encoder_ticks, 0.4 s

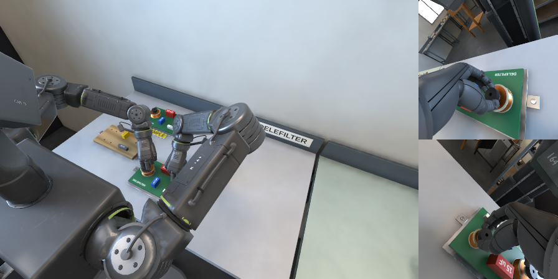R joints 110 15 -131 98 141 -75 -131, 376 -72 60, 1 0 -100, -99 -11 -1, 20, tips 12 21 104, 20 53 105, 6 55 105, -9 36 47, -18 35 43. L joints 90 40 -105 112 120 -65 -77, 360 72 60, 1 2 -100, 74 67 2, 20, tips 13 -22 104, 20 -55 105, 5 -55 104, -9 -36 47, -19 -35 43. Torso joints 699. Base. Camera 20 -361 731, 62 30 -72, 46 -89 2
3296,2214,561,3165,3655,1200,563,20,12,21,104,20,53,105,6,55,105,-9,36,47,-18,35,43,3070,2500,859,3318,3417,1310,1167,20,13,-22,104,20,-55,105,5,-55,104,-9,-36,47,-19,-35,43,699,0,0,2048

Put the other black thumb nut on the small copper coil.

3258,2489,614,3351,3551,1569,1219,5,15,44,96,19,43,102,5,44,101,-9,36,47,-18,35,43,3233,2254,663,3210,3550,1145,626,5,13,-42,98,19,-44,102,5,-45,100,-9,-36,47,-18,-35,43,698,0,0,2048
